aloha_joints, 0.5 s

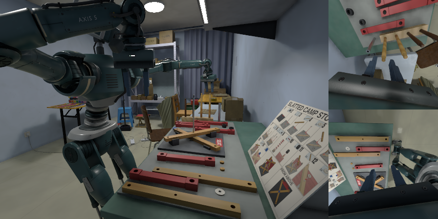R joints 115 68 -93 111 116 -100 -56, 377 -281 336, -6 18 -98, -97 -23 1, 43. L joints 112 53 -119 49 -84 83 -123, 559 564 271, 11 21 -97, -90 45 0, 34. Torso joints 424. Base. Camera 604 -720 375, -31 93 -19, 95 31 -3
[1.949, 0.919, -2.069, 0.852, -1.473, 1.444, -2.143, 0.31, 2.003, 1.190, -1.618, 1.939, 2.031, -1.748, -0.983, 0.39, 0.424, 0.000, 0.000, 0.000]

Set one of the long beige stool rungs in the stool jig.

[1.938, 0.915, -2.062, 0.810, -1.482, 1.416, -2.243, 0.31, 2.003, 1.190, -1.618, 1.940, 2.031, -1.748, -0.982, 0.39, 0.424, 0.000, 0.000, 0.000]
